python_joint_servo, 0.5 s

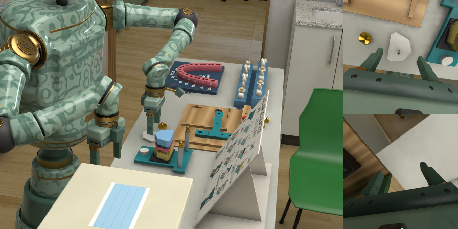R joints 52 61 -43 125 128 -136 -68, 383 -299 150, 1 0 -100, 13 99 0, 90. L joints 95 36 -115 128 97 -83 129, 330 132 55, 0 -1 -100, 17 -99 1, 83. Torso joints 364. Base. Camera 1062 -1510 974, -34 83 -44, 92 40 4
right.servo_j([0.904, 1.062, -0.747, 2.178, 2.228, -2.369, -1.193])
right.gripper.move(0.090)
left.servo_j([1.657, 0.628, -2.008, 2.229, 1.695, -1.452, 2.245])
left.gripper.move(0.083)
torso.move(0.364)
base.move(0.000, 0.000, 0.000)

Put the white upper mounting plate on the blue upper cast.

right.servo_j([0.904, 1.061, -0.748, 2.177, 2.228, -2.370, -1.193])
left.servo_j([1.622, 0.624, -2.018, 2.212, 1.649, -1.438, 2.245])
